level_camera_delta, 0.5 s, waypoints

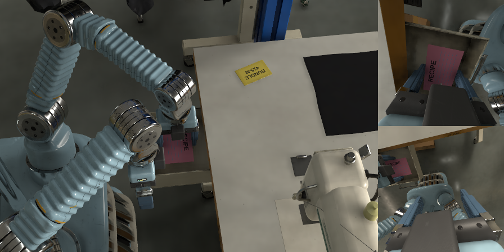R -98 1044 500, 0 100 0, 11 0 -99, 94. L -37 1232 707, 0 100 0, -99 0 -11, 76. Camera 1964, 0 85 52, 100 1 0

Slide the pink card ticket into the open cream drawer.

R500500500500500500500 L499557499500500500497
